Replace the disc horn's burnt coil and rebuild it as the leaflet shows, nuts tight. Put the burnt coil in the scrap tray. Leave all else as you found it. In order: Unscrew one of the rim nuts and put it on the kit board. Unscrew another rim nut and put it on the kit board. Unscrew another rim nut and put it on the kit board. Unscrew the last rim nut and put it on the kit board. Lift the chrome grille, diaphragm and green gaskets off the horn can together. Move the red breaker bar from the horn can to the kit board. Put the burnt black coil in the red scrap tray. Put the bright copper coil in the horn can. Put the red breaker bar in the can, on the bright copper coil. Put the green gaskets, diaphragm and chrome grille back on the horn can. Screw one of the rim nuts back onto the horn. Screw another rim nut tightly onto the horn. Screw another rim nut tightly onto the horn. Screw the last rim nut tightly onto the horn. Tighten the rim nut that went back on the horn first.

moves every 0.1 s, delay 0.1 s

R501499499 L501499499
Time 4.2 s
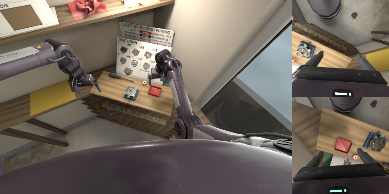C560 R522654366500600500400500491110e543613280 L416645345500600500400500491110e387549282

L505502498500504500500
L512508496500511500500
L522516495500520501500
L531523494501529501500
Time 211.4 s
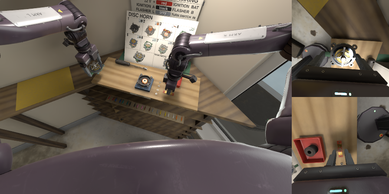C560 R533640340500600500467500406026e591536307 L426624371500600500533500594098e413531299

R500510499
R500508499
hold
hold
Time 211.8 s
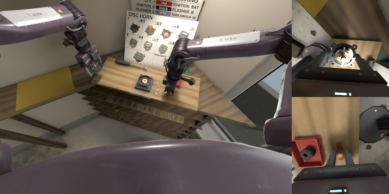C560 R533643340500600500467500406026e590538308 L426624370500600500533500594098e413531299

R500499499500500500474
hold
hold
hold
hold
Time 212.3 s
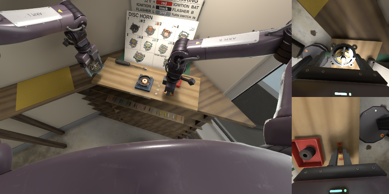C560 R533643341500600500467500406015e590538308 L426624370500600500533500594098e413531299

hold
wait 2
R500492499
R500483499
R501472499
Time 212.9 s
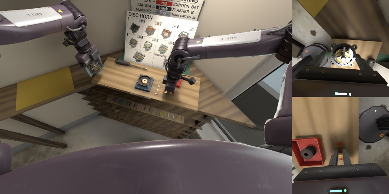C560 R533640341500600500467500406015e591536307 L426624370500600500533500594098e413531299

R499466499e502482495
R494469501e494483499
R486477505
R473487513
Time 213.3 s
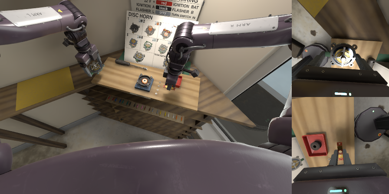C560 R530627342500600500467500406015e590530307 L426624371500600500533500594098e413531299

R462496518
R455499521
R454499522
R457499519e451504511
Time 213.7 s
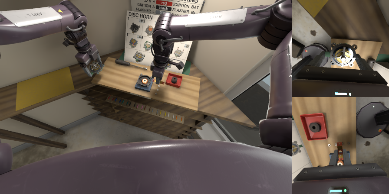C560 R515626350500600499467499406015e577530312 L426624370500600500533500594098e413531299

R463500516501499501500e455504507
R473504512
R483508508
R492510504
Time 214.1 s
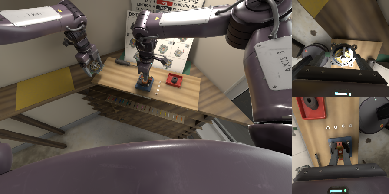C560 R499628357500600500468500405015e557533316 L426624370500600500533500594098e413531299

R499510500
R502506499
hold
hold
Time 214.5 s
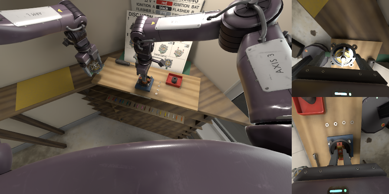C560 R499631358499600500468500405015e556535316 L426624370500600500533500594098e413531299

hold
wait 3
R502499498
hold
hold
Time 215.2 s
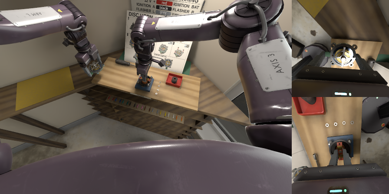C560 R499631358499600500468500405015e556535316 L426624370500600500533500594098e413531299

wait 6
R500502499
R500504499500500499500
R500506499
R500505499
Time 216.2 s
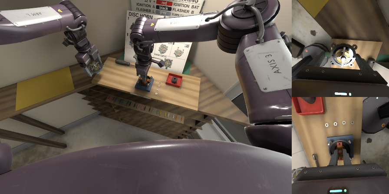C560 R498632358500600500468500405015e555535316 L426624370500600500533500594098e413531299

R501505499
R501504498
R501502498
hold
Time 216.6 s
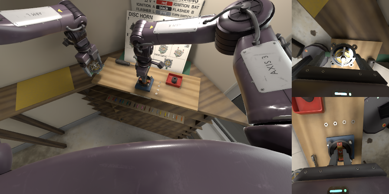C560 R498634358500600500468500405015e554537316 L426624370500600500533500594098e413531299

hold
R501500498500500500511
hold
hold
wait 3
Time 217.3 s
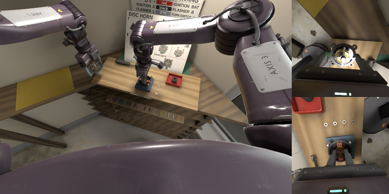C560 R498635358500600500468500405026e555537317 L426624370500600500533500594098e413531299

R501497499
R501491499
R501485499
R501482499
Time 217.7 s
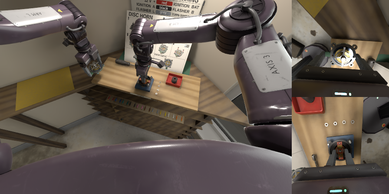C560 R498631358500600500468500405026e555535316 L426624370500600500533500594098e413531299

R501483499
R502488498
R501493499
R501496499
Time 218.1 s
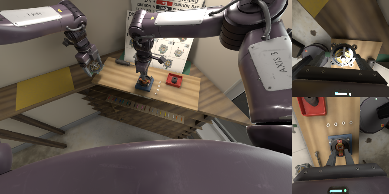C560 R498626358500600500468500405026e556533316 L426624370500600500533500594098e413531299

hold
hold
hold
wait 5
R508500496500497501492 L509499497
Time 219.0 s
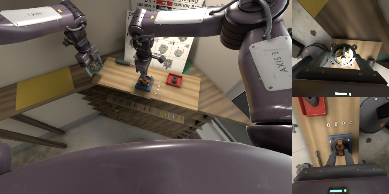C560 R498626358500600500468500405026e556532316 L426624370500600500533500594098e413531299

R517500493500494501500 L520499495
R530499489500490500500e525493497 L534498492
R540498486500487500500e533490494 L545498489
R545498485500485500500e539491491 L550498488
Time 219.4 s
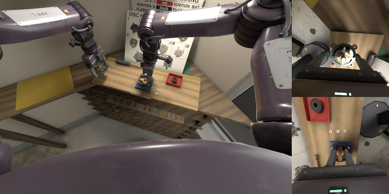C560 R510626354500600500482500402018e568529314 L439624368500600500533500594098e416530300

R547499484500484500500e539494489 L551499488
R547499483500483500500e539494486 L551499489
R546499483500483500500e536494484 L550499488
R544499484499485500500 L550499488
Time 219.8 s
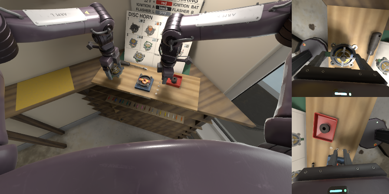C560 R527626348500600500504500400018e582527309 L459624364500600500533500594098e421531302

R541499485500486500500 L551499489
R534499488500488499500 L551499489
R526499490500491499500 L549499489
R517499493500494500500e514507492 L544499490
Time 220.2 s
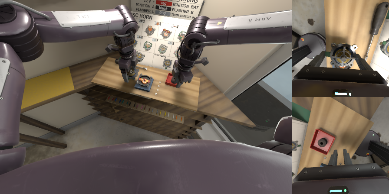C560 R545626342500600500525500403018e598526299 L483624359500600500533500595098e436532306

R510499495500496500500e509509496 L538500491
L529502492
R500499498 L519505494
L508507497
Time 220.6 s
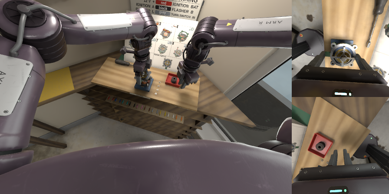C560 R548626341499600500528500404018e601527298 L497625356500600500533501594098e445534307

L501508498
R499499499 L499505498
hold
hold
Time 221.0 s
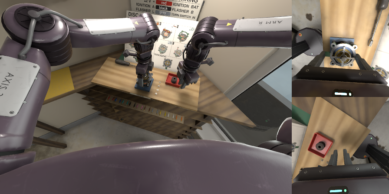C560 R548626341500600500528500404018e601527298 L498628356500600500533500594098e446536307

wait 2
R498499499 L498499499
L497499499
R498499499
L498498498
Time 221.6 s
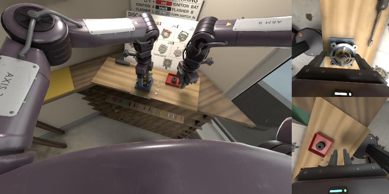C560 R548626341500600500528500404018e601527298 L497628356500600500533500594098e446536307

hold
hold
hold
L499499499
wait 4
L499501498
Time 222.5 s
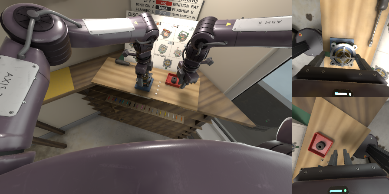C560 R547626341500600500528500404018e601527298 L497628356500600500533500594098e446536307

L499503497501499500500
L499504497
L499503498
L499503499
